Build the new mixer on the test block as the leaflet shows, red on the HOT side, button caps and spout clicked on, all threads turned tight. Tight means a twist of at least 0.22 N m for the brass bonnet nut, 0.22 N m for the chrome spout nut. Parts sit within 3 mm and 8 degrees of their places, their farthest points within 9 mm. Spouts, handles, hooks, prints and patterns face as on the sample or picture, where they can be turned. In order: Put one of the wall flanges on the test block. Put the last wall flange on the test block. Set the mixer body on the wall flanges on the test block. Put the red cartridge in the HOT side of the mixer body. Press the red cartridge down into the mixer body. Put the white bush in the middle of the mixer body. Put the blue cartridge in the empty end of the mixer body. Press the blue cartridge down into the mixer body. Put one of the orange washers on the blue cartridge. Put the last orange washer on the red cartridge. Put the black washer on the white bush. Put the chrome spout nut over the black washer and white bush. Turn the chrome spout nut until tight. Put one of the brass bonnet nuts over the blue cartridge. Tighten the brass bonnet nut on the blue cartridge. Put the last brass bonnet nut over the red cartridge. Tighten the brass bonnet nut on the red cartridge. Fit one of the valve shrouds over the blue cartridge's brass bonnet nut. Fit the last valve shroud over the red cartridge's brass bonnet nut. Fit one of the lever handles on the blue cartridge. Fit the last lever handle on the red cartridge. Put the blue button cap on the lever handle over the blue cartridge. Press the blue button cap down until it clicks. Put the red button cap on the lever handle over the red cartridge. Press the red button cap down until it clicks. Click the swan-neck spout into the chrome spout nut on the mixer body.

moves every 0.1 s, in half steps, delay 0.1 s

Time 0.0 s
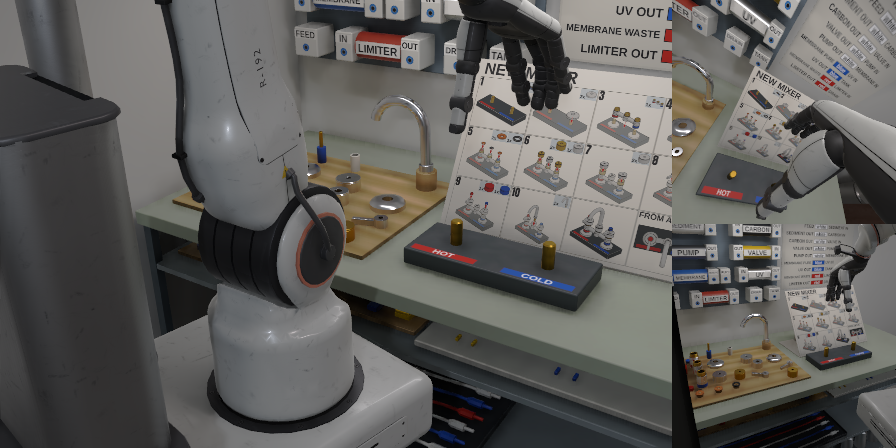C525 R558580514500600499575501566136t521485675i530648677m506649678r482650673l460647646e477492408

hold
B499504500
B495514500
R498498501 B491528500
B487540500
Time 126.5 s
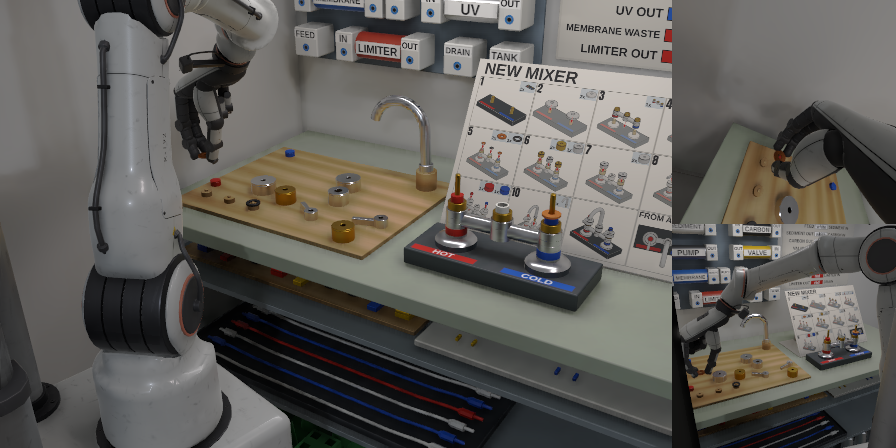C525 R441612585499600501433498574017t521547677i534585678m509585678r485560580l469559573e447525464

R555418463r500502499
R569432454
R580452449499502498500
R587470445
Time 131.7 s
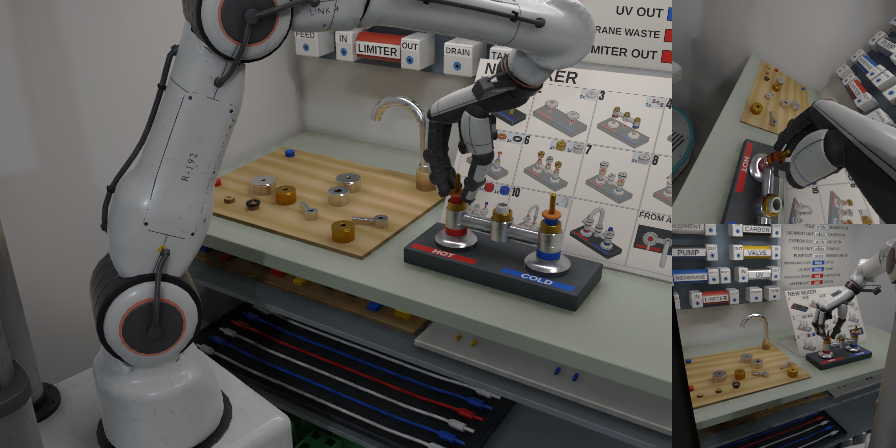C525 R546611518498600503440496580017t522546677i533584678m509584678r486561579l469559572e476530456

hold
Rt501507499i500497499m500497499
Rt500499500i500499500m500499500
Ri500501500m500501500
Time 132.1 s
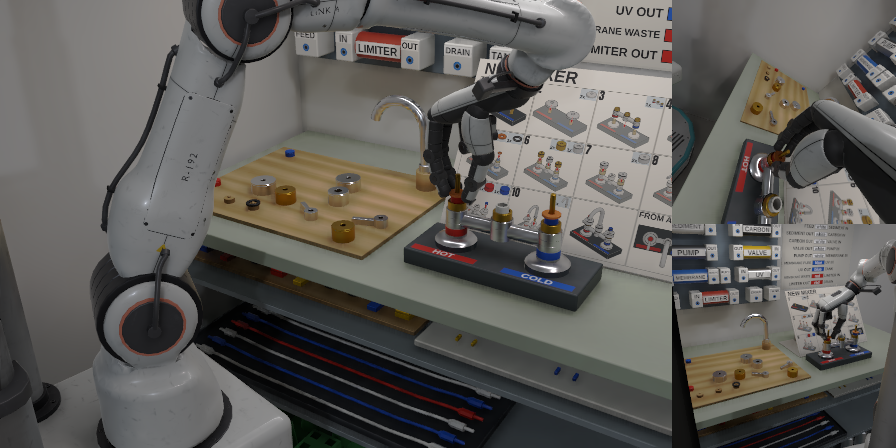C525 R546611518498600503440496580018t521545677i534585678m509585678r486561579l469559572e476530456

Rt500499500i500502500m500502500
Rt500499500i500503500m500503500
R497496499t500498500i500503500m500503500
R497486499t500495500i500506500m500506500r500498505l501498503
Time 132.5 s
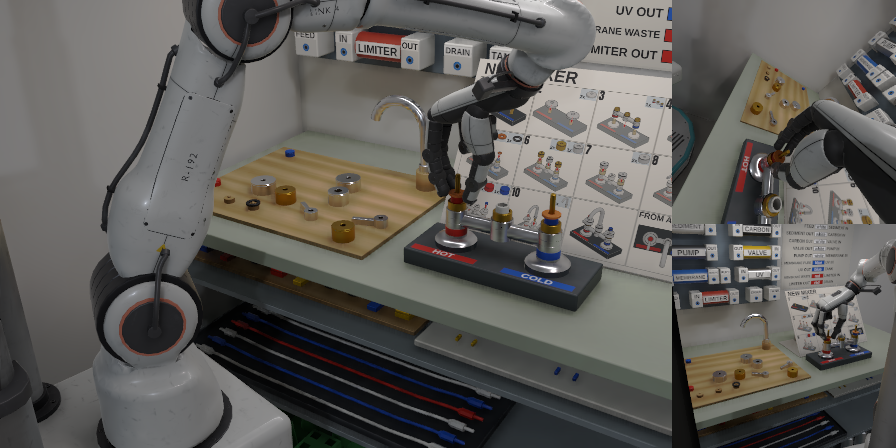C525 R546611518498600503440496580023t521543677i534588678m509588678r486561579l469559572e476530456

R497474499t500497500l501496505
R494458501r500497510l501498507
R482446504i500501500r500499506l501499504
R453450514500498500500t500497500i500504500m500504500r500500505l501500502
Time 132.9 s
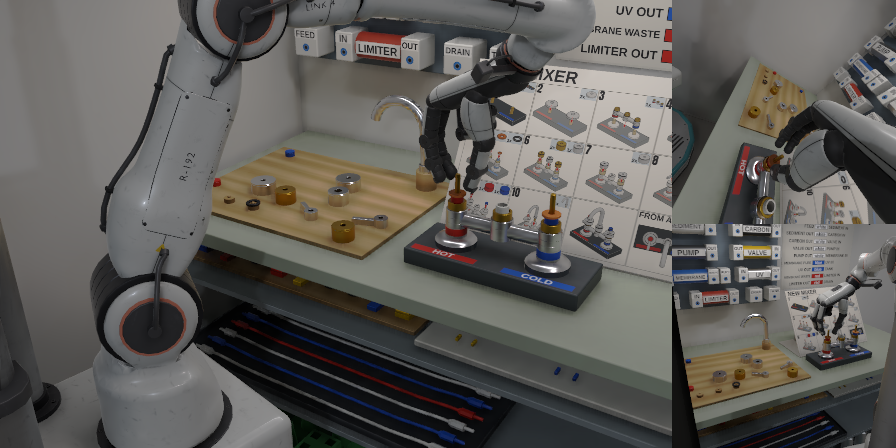C525 R545603518498600503440496580031t521540677i534593678m509593678r486558589l469556579e474529456

R428464525500496500500r500500503l500500502
R409480532498494501500r500500503l500500504
R402490536498494501500r500500503l500500502
R399496539500494500500r500499502l501500503
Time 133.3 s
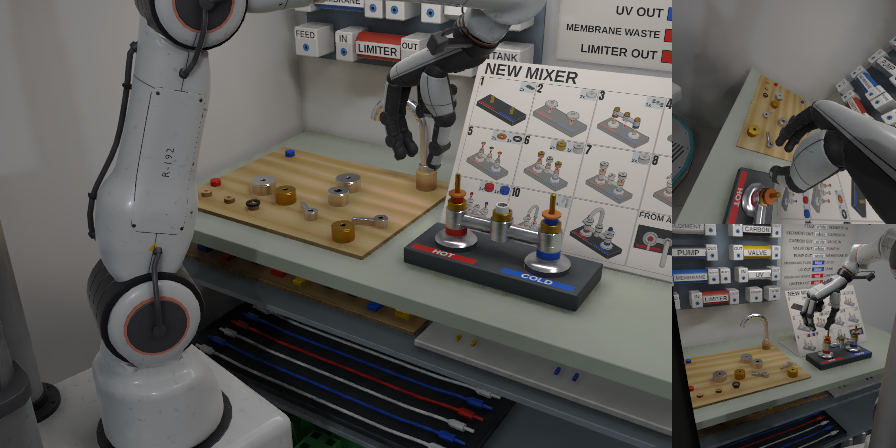C525 R527598525498600502437497578038t521537677i534596678m509596678r486558592l469556583e461525453

R400498541501494502500r500499502
R401500543
R404498546501496502500
R404498550501494502500
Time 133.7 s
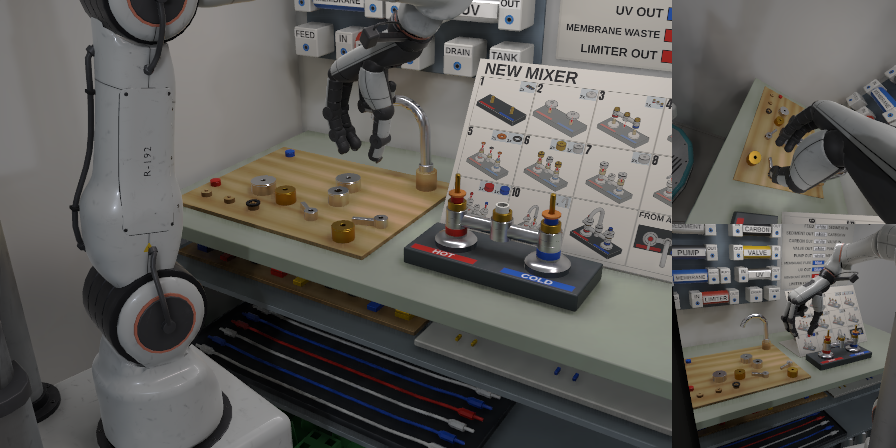C525 R505598535499600501435498576038t521537677i534596678m509596678r486557594l470556584e451523450

R409498555501494502500
R411500560502494504500
R415500563504494503500
R419500565503496501500
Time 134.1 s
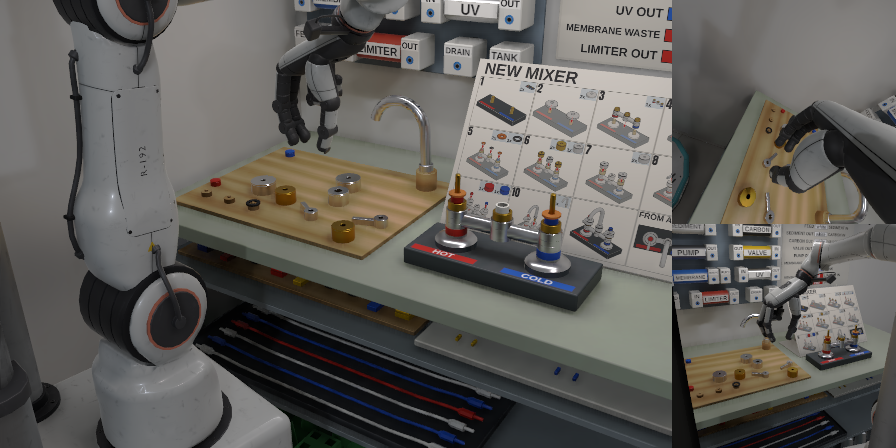C525 R486598548498600500431499572038t521537677i534596678m509596678r486557594l470556584e447523449

R419504567503496501500
R424520567503496501500
R429538564504496503500
R442560554504496503500
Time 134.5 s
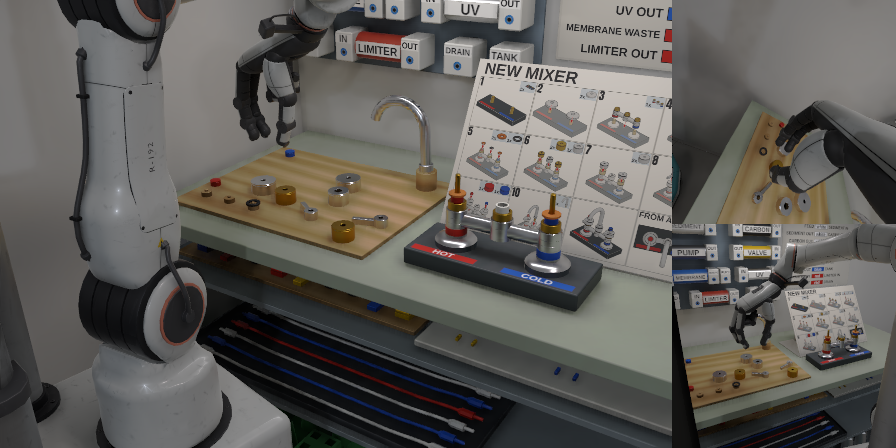C525 R469603563499600499429499570038t521537677i534596678m509596678r486557594l470556584e448523454

R456576542
R471584528503498501500
R485578514
R494568505
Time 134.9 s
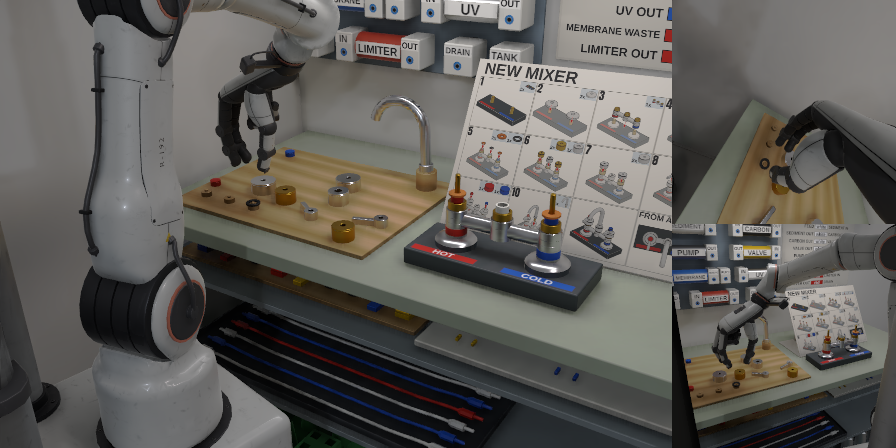C525 R461620570499600499427500569038t521537677i534596678m509597678r486557594l470556584e451525461

R498552501
R500534500
R501518497
R501506497
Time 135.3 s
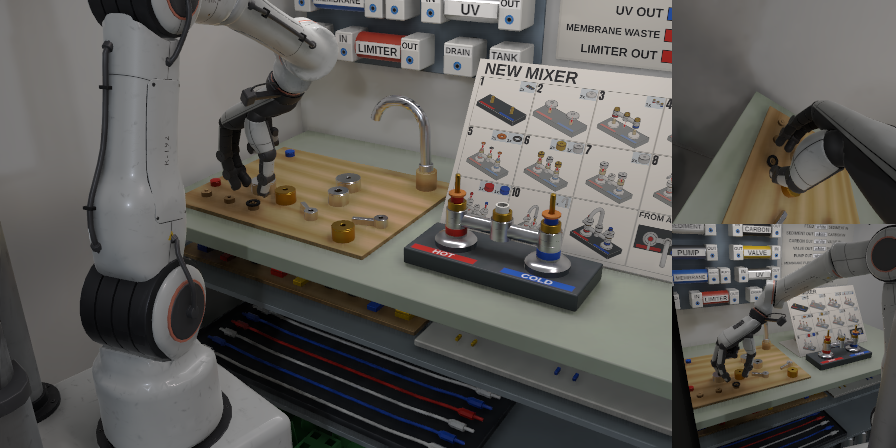C525 R461628570498600500427499569038t521537677i534596678m509597678r486557594l470556584e452525463

R501502497
hold
R501500497
hold
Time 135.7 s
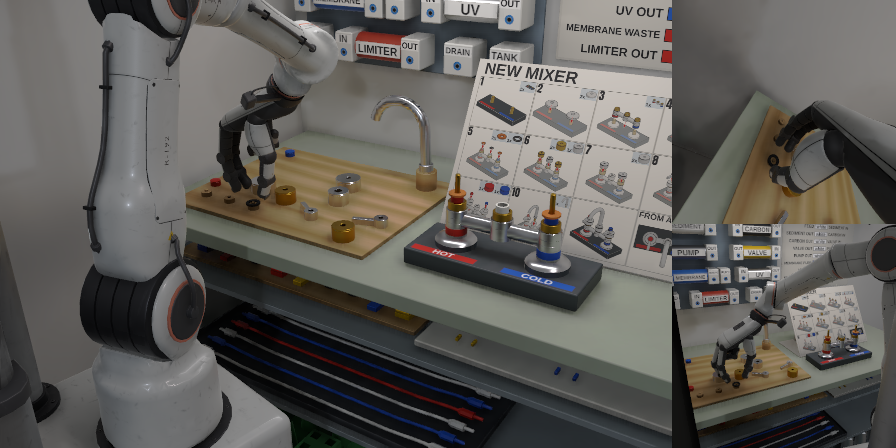C525 R461629570498600501427498569038t521537677i534596678m509597678r486557594l470556584e452525463

hold
hold
hold
R501498497
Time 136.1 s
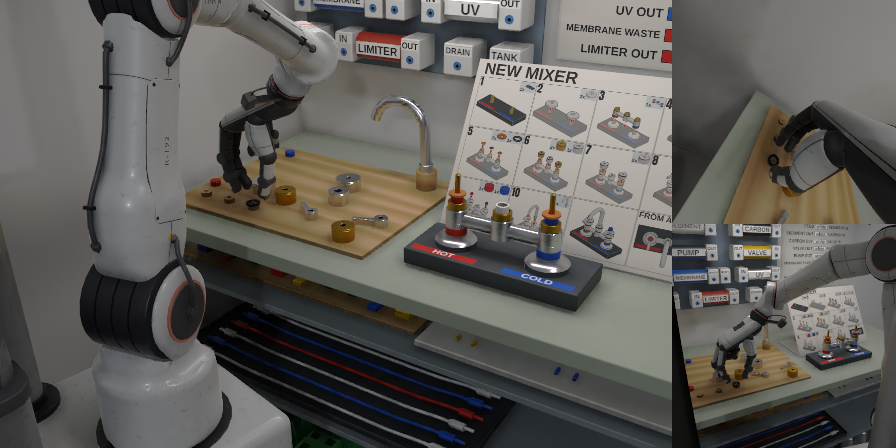C525 R461629570498600501427498569038t521537677i534596678m509597678r486557594l470556584e452525463

hold
R503498496
hold
R501498497
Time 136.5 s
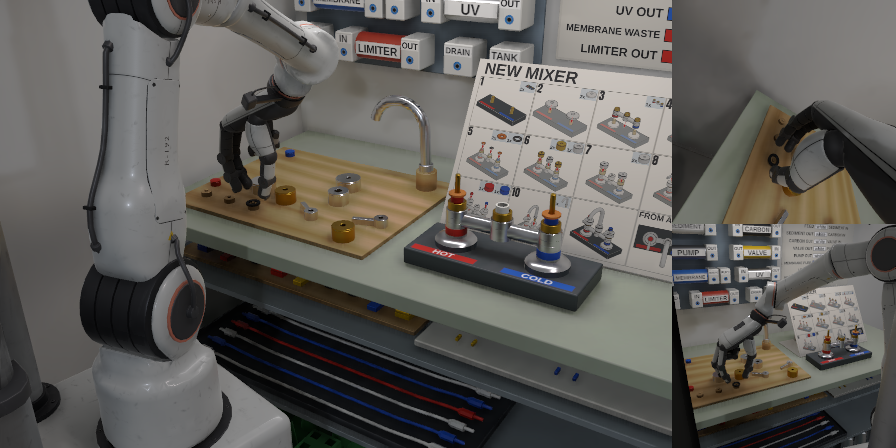C525 R461629570498600501427498569038t521537677i534596678m509596678r486557594l470556584e452525463

hold
R499502498
R499510498
R501520497
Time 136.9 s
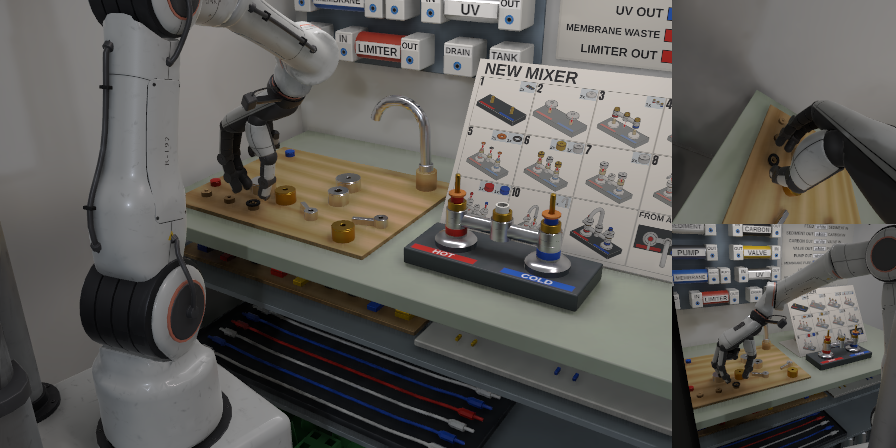C525 R461630570498600500427498569038t521537677i534596678m509597678r486557594l470556584e452525464

R501526497501500502500
R501524497
R501516497
R499508498
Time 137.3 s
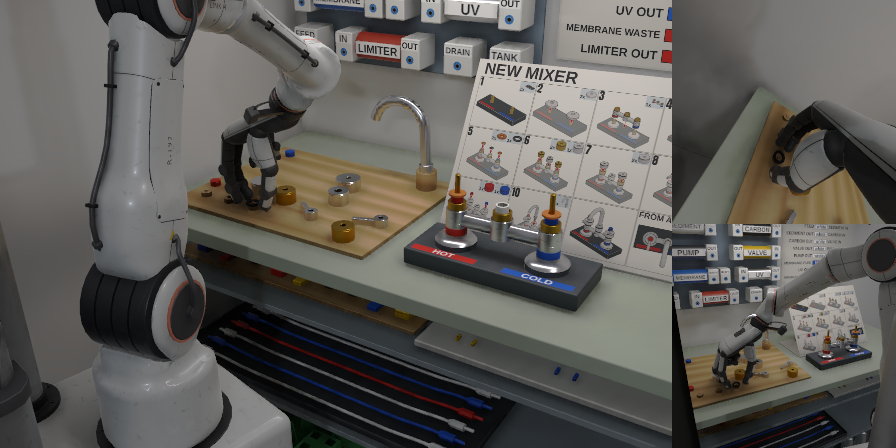C525 R461635570497600501427498569038t521537677i534596678m509596678r486557594l470556584e453526466

hold
R501502497t500500499
hold
Rt501500499
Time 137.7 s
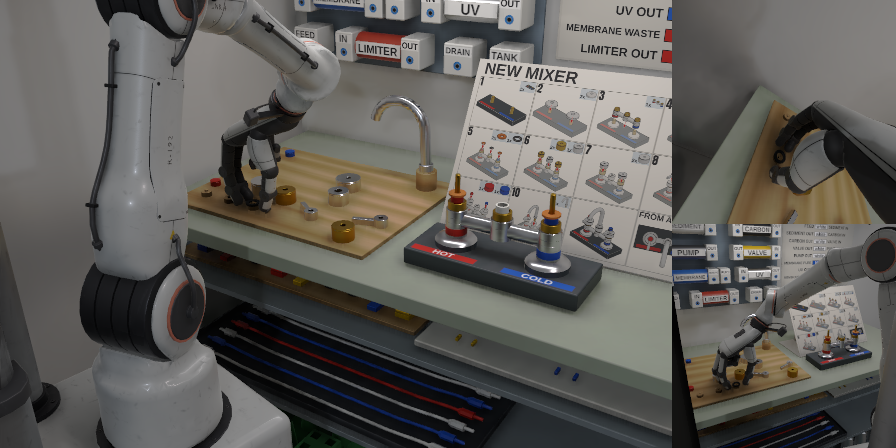C525 R461635570498600501427498569038t521537676i534596678m509597678r486557594l470556584e453526466

hold
hold
Rt500503501i500494500m500494500
hold
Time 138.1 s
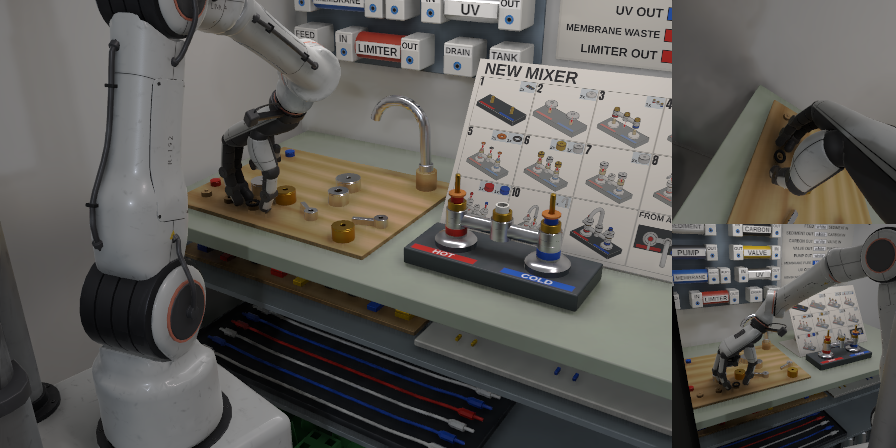C525 R461636570498600501427498569037t521537676i534595678m509595679r486557594l470556584e453526466

Rt500504500i500494499m500494499
Rt500506500i500494500m500494500
Rt500506500i500495500m500494500
Rt500506500i500495500m500495500
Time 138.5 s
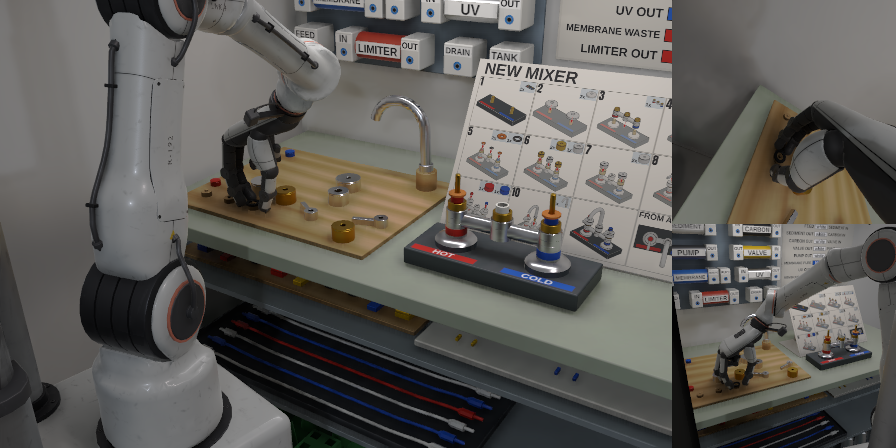C525 R461635570498600500427498569025t521541677i534587678m509587678r486557594l470556584e453526466

Rt500507500i500494500m500494500
Rt500507500i500495500m500494500
Rt500503499i500499500m500498500
Rt501508498i499498499m500498498r500500499
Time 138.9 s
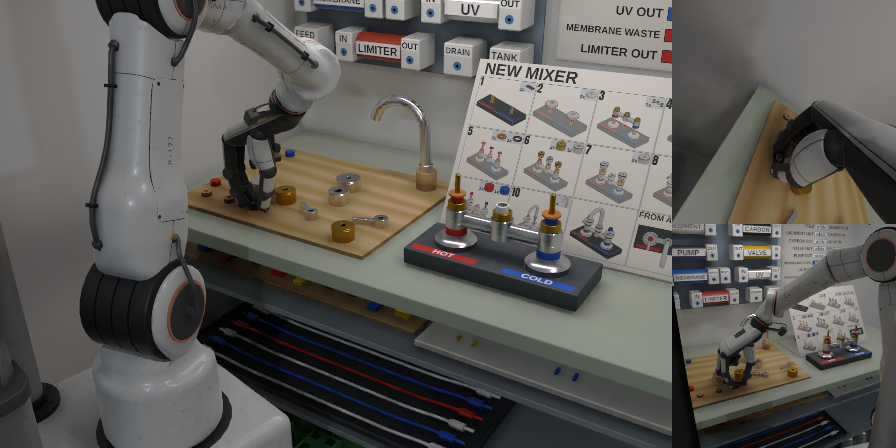C525 R461635570498600500427498569019t521542678i534583679m509583679r486557594l470556584e453526466

Rt501513496i499496498m500496497r500500496l500500497
Rt501517496i499494498m500494497l501500496
Rt501515496r500500496l501501496
Rt501515496i498493498m499494497r500500496l501501496
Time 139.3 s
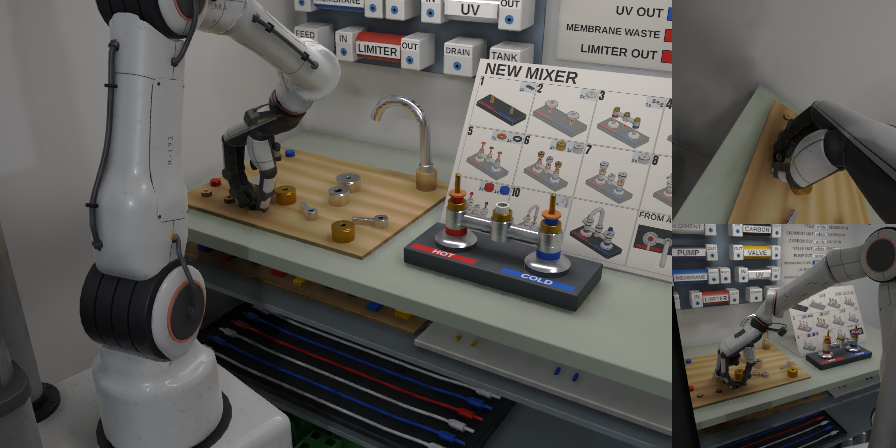C525 R461635570498600500427498569017t521544677i534584678m509583678r486557590l470556581e453526466

Rr500500496
Rr500501496l501501497
Rm500494498r500501496l500501497
R499496498
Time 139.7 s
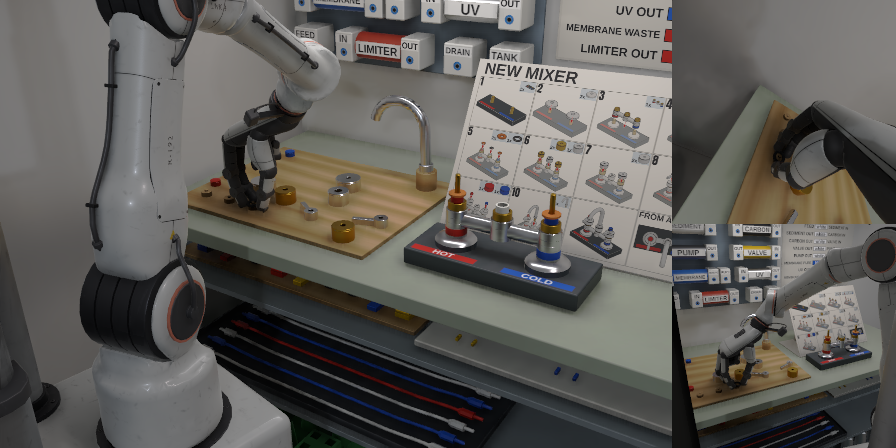C525 R461635570498600501427498569017t521545677i533584678m508582678r486558585l470558577e453526466

R499484498i499492497r499501496l500501497
R501460497t501512497i499493498m500495498r499501496l500501497
R503434496t501510497i499494498
R510414493r500502498l500501498
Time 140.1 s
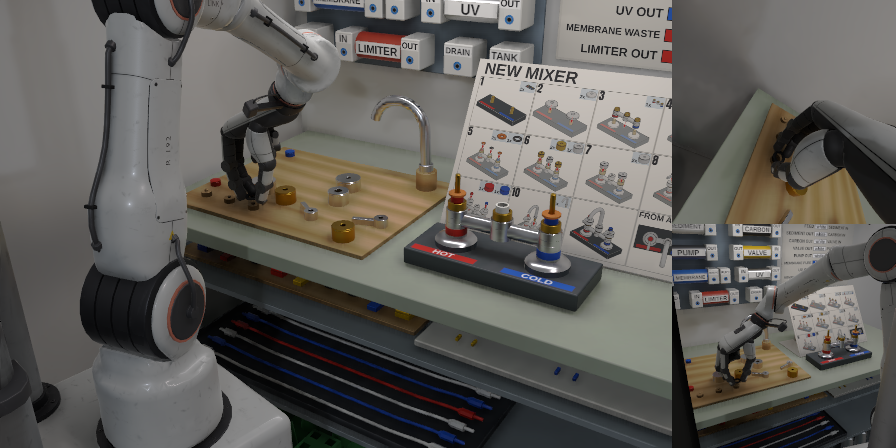C525 R461628570498600501427498569017t521545677i534584678m509583678r486559581l469559573e452525463

R519402488t501512497i499493498
R532402479498502501500t501513497m500494498r500502499
R547410470498504501500t501514496i499492497m500494497
R563424460498506501500
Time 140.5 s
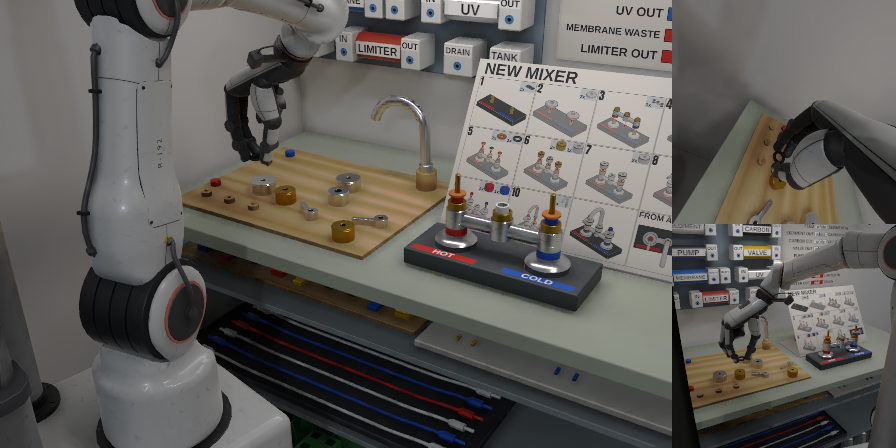C525 R468607566497600501429497570017t521545677i534584678m509583678r486560579l469560572e450524456

R576442451498506501500
R585464446497506499500i498493498
R589480445496506500500
R591494441496506500500
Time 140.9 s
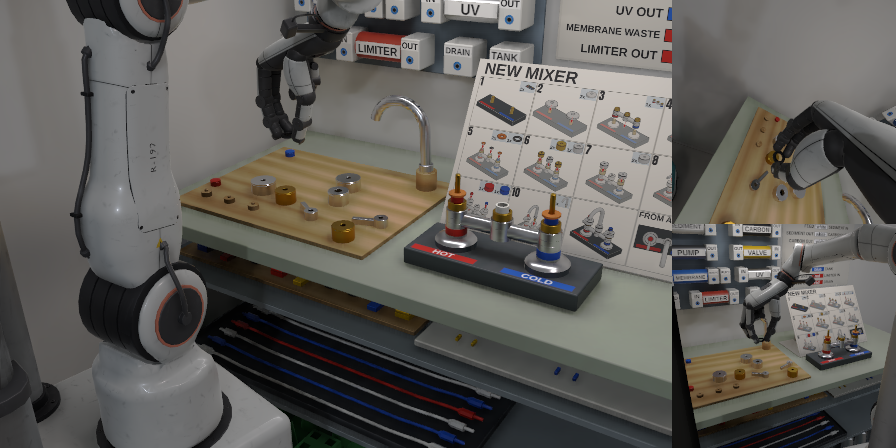C525 R485598555497600501432497573017t521545677i534584678m509583678r486560579l469560572e450524453

R594500442497506499500
R592500443498506501500
R593500440496506500500
R593502440496506500500
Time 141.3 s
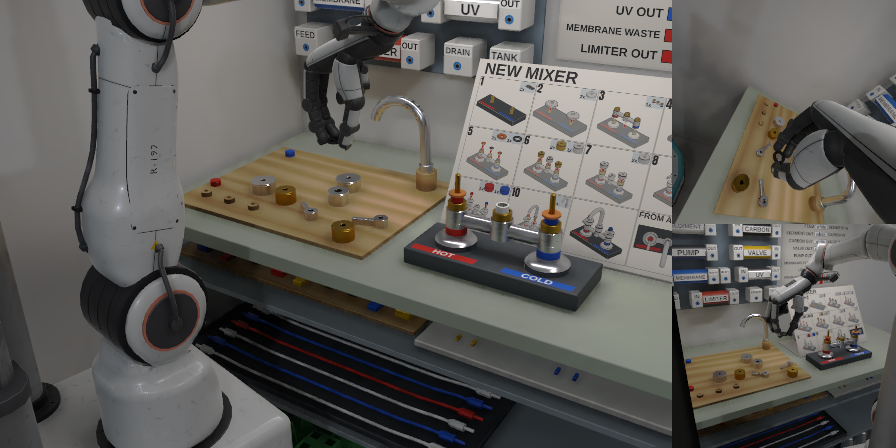C525 R505598543496600501436496577017t521545677i534584678m509583678r486560579l469560572e455524454

R594502442497506499500
R592502443497508499500
R591502441496508500500
R591502441496506500500
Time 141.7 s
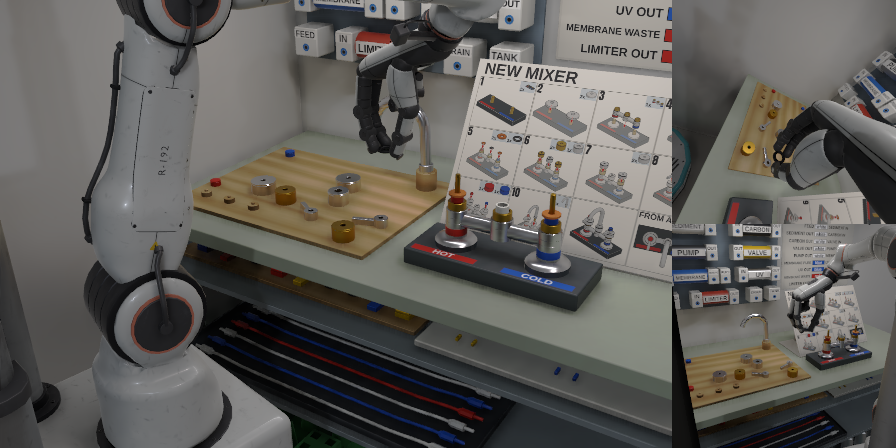C525 R525598530495600501440497580017t521545677i534584678m509583678r486560579l469560572e463526455

R592502443497506499500
R593502440497506499500
R591504441497506499500
R585506446497506499500
